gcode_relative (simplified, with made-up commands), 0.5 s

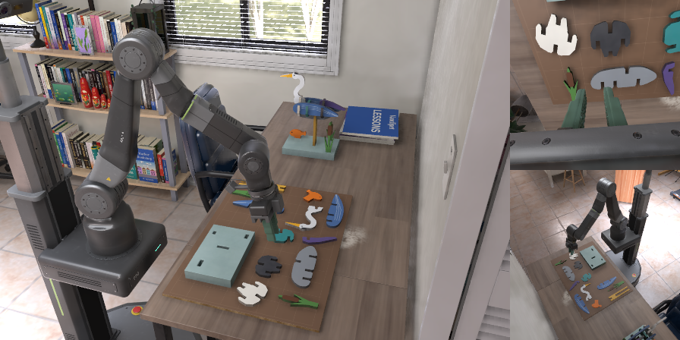R 553 39 172, 21 0 -98, -2 100 -1, 23. Base. Camera 835 -877 952, -29 81 -52, 95 32 -3

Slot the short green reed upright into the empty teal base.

G91 G1 X43.0 Y-49.9 Z-72.0 A0.2 B-3.4 C-2.0 S22.6
